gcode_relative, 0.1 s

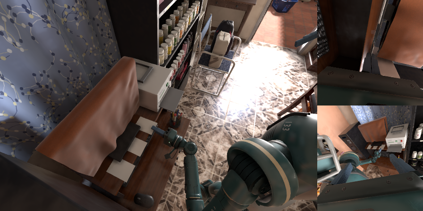R 278 -100 428, 8 92 -37, 96 -17 -22, 110. L 401 415 3, 80 61 0, 0 0 100, 0. Camera 52 517 719, 55 -20 -81, -35 -94 0

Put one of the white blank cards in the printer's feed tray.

T2 G91 G1 X-7.7 Y-7.8 Z0.5 A0.0 B0.0 C-0.3 S0.0
